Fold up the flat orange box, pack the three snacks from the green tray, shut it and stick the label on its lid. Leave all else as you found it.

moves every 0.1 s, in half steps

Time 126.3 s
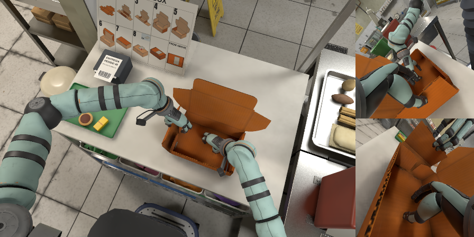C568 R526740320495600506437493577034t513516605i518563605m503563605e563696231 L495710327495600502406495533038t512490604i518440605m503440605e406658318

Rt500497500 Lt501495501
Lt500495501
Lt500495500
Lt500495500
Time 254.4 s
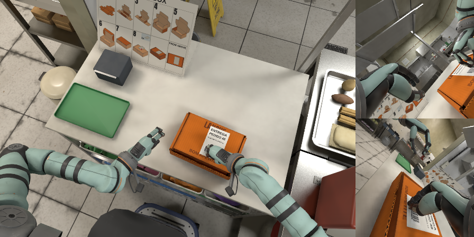C568 R523724306481596520431473568000t511538603i518542606m503541605e586673223 L480701315545571555455571446020t512477605i517445605m504444605e377686294

hold
R498492501i499494498m500498499
R500470500t502496501i500502500m500505501
R510452497501502502500t501482502i501517502m499519502
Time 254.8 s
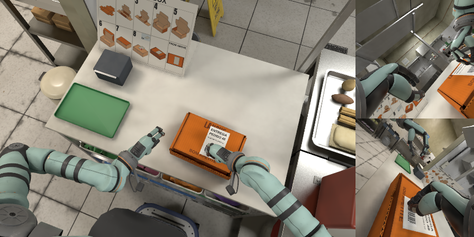C568 R524720307481596519432473568000t512535604i518543606m503544605e587671224 L480701316545571555455571445020t512477605i517445605m504444605e377686294

R525448487503506501500t501473501i501525500m500528500
R552454475504512503500t500476500i499524500m500522499
R577458466505518504500i499517498m501513499
R590460464505520504500i499509499
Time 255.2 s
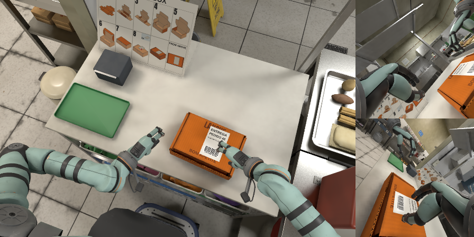C568 R537710302481595524440470574047t512510604i518569606m503569605e593663214 L480701315545571555455571446020t512477605i517445605m504444605e376686294

R590460464505520504500i500504499
R588460465505520504500
R583464468506518503500
R551476480504512503500
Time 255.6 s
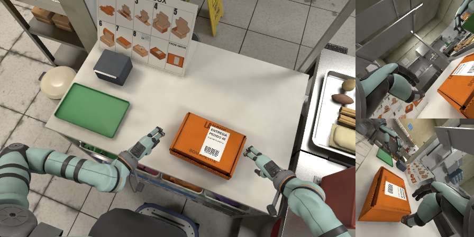C568 R554703295482594530450465580050t512508604i518571605m504570605e596651198 L480701315545571555455571446020t512477605i517445605m504444605e376686294

hold
hold
hold
hold
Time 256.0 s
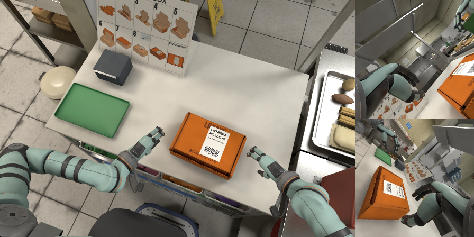C568 R556702295482594530452465581050t512508604i518571605m504570605e596650197 L480701315545571555455571446020t512477605i517445605m504444605e376686294

R498498496
hold
hold
hold
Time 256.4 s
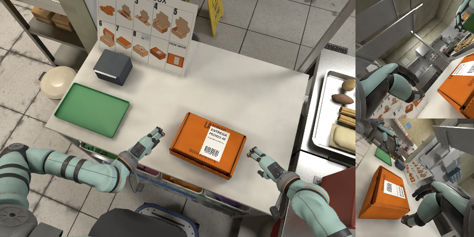C568 R556702294482594530452465581050t512508604i518571605m504570605e596650196 L480701315545571555455571446020t512477605i517445605m504444605e376686294

hold
hold
hold
hold
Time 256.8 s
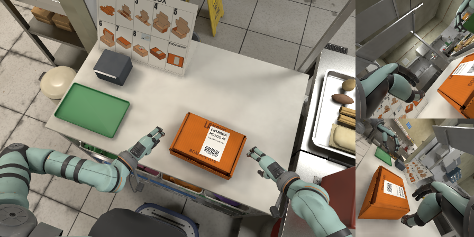C568 R556702295482594530452465581050t512508604i518571605m504570605e596650196 L480701315545571555455571446020t512477605i517445605m504444605e376686294

hold
hold
hold
hold
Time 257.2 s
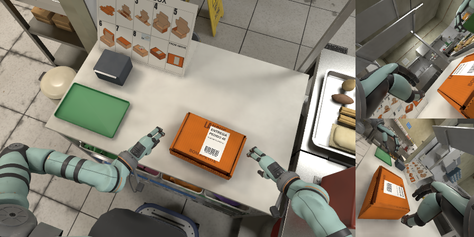C568 R556702295482594530452465581050t512508604i518571605m504570605e596650196 L480701315545571555455571446020t512477605i517445605m504444605e376686294

done
